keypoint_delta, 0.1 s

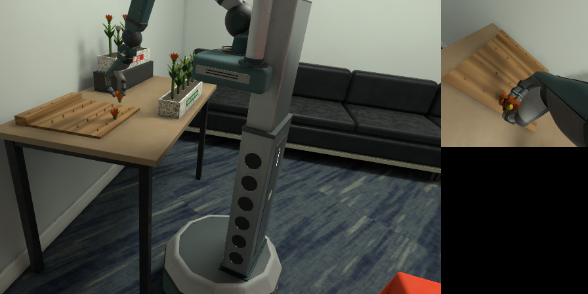R -387 385 1246, 24 97 -8, -93 25 28, 27, tips 15 24 124, 24 65 125, 6 66 125. Base. Camera 1281, 5 43 90, 99 -11 0

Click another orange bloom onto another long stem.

R526474547485503495515496492t501510497i499493498m500496499 B500500500
